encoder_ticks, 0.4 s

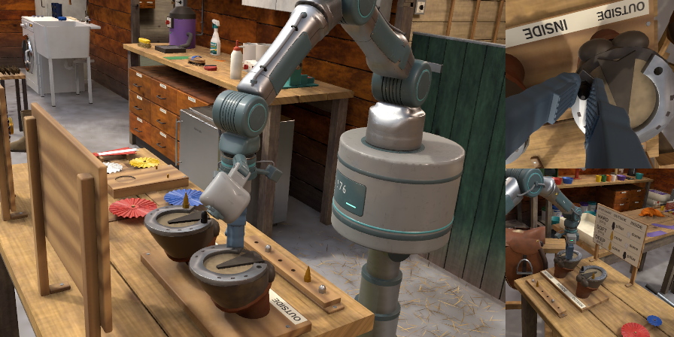R joints -27 53 74 0 53 47, 627 308 137, -1 0 -100, 34 94 0, 12. Torso joints 341. Base. Camera 1004 1180 622, -40 -85 -34, -91 40 5
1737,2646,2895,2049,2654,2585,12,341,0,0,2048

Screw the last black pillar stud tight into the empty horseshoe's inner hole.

1741,2648,2890,2043,2655,3217,8,341,0,0,2048
